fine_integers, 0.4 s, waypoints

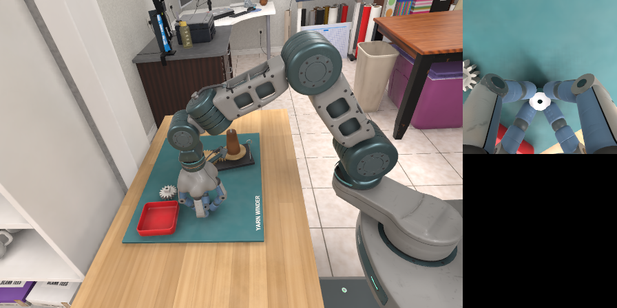R 572 -101 30, -1 -1 -100, -5 100 -1, 20, tips 0 -20 156, 20 0 156, 0 20 156, -19 0 156. Base. Camera 414 386 607, 10 -78 -62, -99 -5 -10
57214,-10115,3045,860,-31349,84,2036,0,-1960,15619,1971,0,15635,0,1976,15621,-1942,0,15635,0,0,0

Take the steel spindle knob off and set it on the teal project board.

57130,-10243,2544,859,-31388,60,2712,0,-2419,15640,2435,0,15656,0,2438,15636,-2410,0,15671,2,0,2
